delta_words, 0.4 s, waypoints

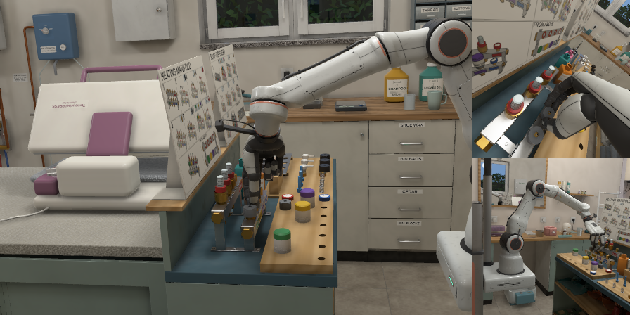R 19 464 1387, -8 100 -3, -2 3 100, 25, tips 21 45 176, 34 91 177, 9 92 177, -14 58 85, -30 58 77. Base. Camera 1435, -1 25 97, 100 5 0

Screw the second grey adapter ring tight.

R left 1 down 1 away 1 cw 45 tipleft 2 close 16t502516495i499492498m499492497r499501495l500502495 B500500500
